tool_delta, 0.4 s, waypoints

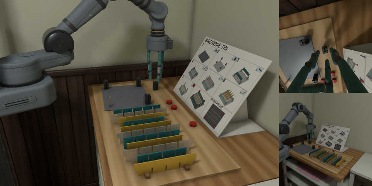R 81 390 1067, 0 100 0, 71 0 71, 43. Base. Camera 470, 0 41 91, 100 0 0

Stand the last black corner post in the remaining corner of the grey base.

R502500528
